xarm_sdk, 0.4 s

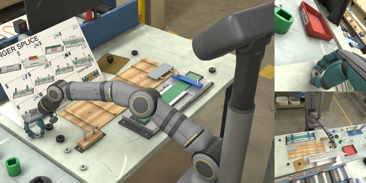R 677 183 7, 0 0 -100, 81 59 0, 18, tips 13 22 105, 20 53 105, 5 53 106. Base. Camera -304 761 953, 53 -62 -58, -77 -64 -2
arm.set_servo_cartesian([676.9, 183.0, 6.5, 179.8, 0.2, 126.0])
arm.set_gripper_position(190)
arm.move_thumb(12.7, 22.4, 104.8)
arm.move_index(20.0, 52.7, 105.4)
arm.move_middle(5.0, 53.5, 105.7)
base.move(0.0, 0.0, 0.0)

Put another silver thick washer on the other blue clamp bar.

arm.set_servo_cartesian([669.5, 170.6, 30.3, 180.0, 0.2, 123.8])
arm.set_gripper_position(18)
arm.move_thumb(13.8, 32.6, 102.7)
arm.move_index(19.0, 48.1, 104.4)
arm.move_middle(5.0, 48.3, 103.5)
base.move(0.0, 0.2, 0.0)
